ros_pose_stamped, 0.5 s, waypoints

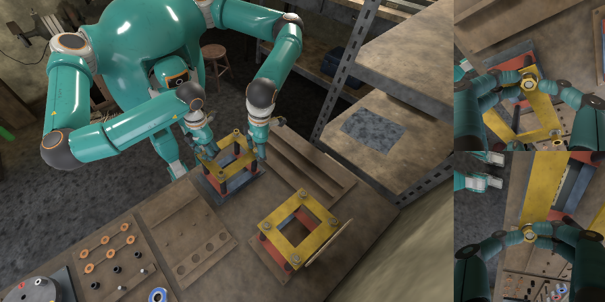R 400 -73 130, 0 0 -100, 96 30 0, 11, tips 0 -15 129, 12 11 130, -12 14 131. L 502 65 129, 1 0 -100, 90 -45 1, 23, tips 0 20 129, 12 -19 130, -12 -19 130. Base. Camera 794 -251 705, -49 34 -80, 62 79 -5
right_pose: {position: {x: 0.3998, y: -0.0726, z: 0.1304}, orientation: {x: 0.593, y: 0.805, z: -0.001, w: 0.001}}
right_gripper: {position: 0.0110}
right_thumb: {thumb_x: 0.0000, thumb_y: -0.0153, thumb_z: 0.1294}
right_index: {index_x: 0.0115, index_y: 0.0114, index_z: 0.1297}
right_middle: {middle_x: -0.0115, middle_y: 0.0141, middle_z: 0.1309}
left_pose: {position: {x: 0.5022, y: 0.0646, z: 0.1290}, orientation: {x: 0.850, y: 0.526, z: 0.003, w: 0.004}}
left_gripper: {position: 0.0226}
left_thumb: {thumb_x: 0.0000, thumb_y: 0.0204, thumb_z: 0.1293}
left_index: {index_x: 0.0115, index_y: -0.0192, index_z: 0.1303}
left_middle: {middle_x: -0.0115, middle_y: -0.0194, middle_z: 0.1304}
base: {forward: 0.0000, left: 0.0000, turn_left: 0.000}

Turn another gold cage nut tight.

right_pose: {position: {x: 0.4017, y: -0.0722, z: 0.1293}, orientation: {x: 0.940, y: 0.340, z: 0.001, w: -0.001}}
right_gripper: {position: 0.0000}
right_thumb: {thumb_x: 0.0000, thumb_y: -0.0099, thumb_z: 0.1270}
right_index: {index_x: 0.0115, index_y: 0.0079, index_z: 0.1275}
right_middle: {middle_x: -0.0115, middle_y: 0.0080, middle_z: 0.1277}
left_pose: {position: {x: 0.5031, y: 0.0650, z: 0.1288}, orientation: {x: 0.417, y: 0.909, z: 0.000, w: 0.005}}
left_index: {index_x: 0.0115, index_y: -0.0191, index_z: 0.1302}
left_middle: {middle_x: -0.0115, middle_y: -0.0190, middle_z: 0.1307}
